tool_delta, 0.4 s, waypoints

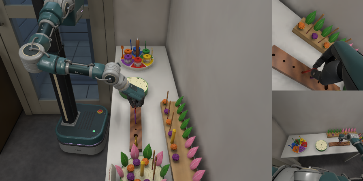R 11 727 759, -1 100 -1, 100 1 3, 0, tips 15 36 124, 17 51 125, 6 44 68, -10 40 61, -21 40 55. Base. Camera 841, 1 64 77, 100 -2 0

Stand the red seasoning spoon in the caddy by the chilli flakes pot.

R500500466t501512496i502489496m500500496r500501496l500501497 B500500500
